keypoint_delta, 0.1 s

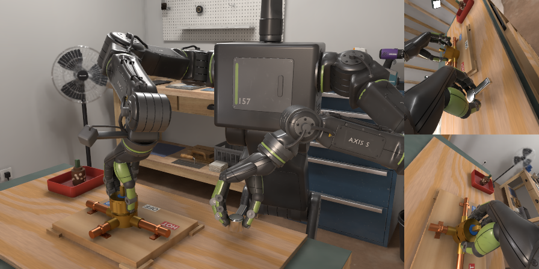R -162 324 700, 2 100 1, -60 0 80, 49, tips 14 15 125, 22 78 126, 5 79 125, -13 73 122, -27 87 110. L 66 353 669, -10 94 -32, 95 0 -31, 25, tips 16 -27 124, 21 -68 125, 4 -66 125, -12 -63 122, -28 -65 109. Base. Camera 405, 0 26 97, 100 1 0

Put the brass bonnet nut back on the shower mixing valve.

R502500502488500508501500486t500500500m500501500r500501500l500502499 L500500500486500504515500495t502482495i499513496m500504498r500500500l500500500 B500500500
